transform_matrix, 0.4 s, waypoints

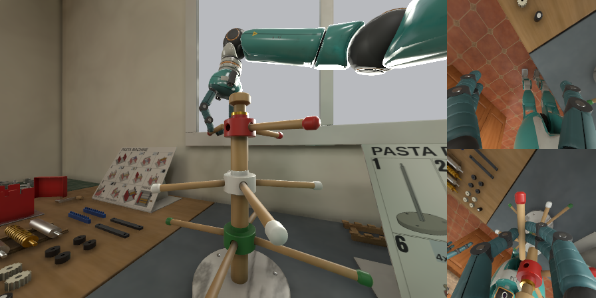R 523 -222 310, 3 25 -97, -18 -95 -25, 7, tips 0 -12 146, 12 12 147, -12 12 147. L 419 179 189, -1 0 -100, 0 -100 0, 126, tips 0 75 145, 12 -74 147, -12 -74 147. Base. Head -31 0. Camera 186 -45 256, 86 -51 0, -51 -86 0
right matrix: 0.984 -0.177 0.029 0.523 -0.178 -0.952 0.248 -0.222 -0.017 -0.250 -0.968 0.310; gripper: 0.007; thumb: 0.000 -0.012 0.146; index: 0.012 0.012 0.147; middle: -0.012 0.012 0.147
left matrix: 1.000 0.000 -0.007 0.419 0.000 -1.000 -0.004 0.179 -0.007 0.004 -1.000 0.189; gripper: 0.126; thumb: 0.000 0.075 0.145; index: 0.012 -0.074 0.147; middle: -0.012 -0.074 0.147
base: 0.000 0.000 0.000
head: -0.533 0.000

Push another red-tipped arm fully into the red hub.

right matrix: 0.998 0.056 -0.027 0.509 0.062 -0.964 0.258 -0.205 -0.012 -0.259 -0.966 0.300; gripper: 0.000; thumb: 0.000 -0.004 0.142; index: 0.012 0.007 0.144; middle: -0.012 0.004 0.145
left matrix: 1.000 0.000 -0.007 0.419 0.000 -1.000 -0.005 0.178 -0.007 0.005 -1.000 0.190
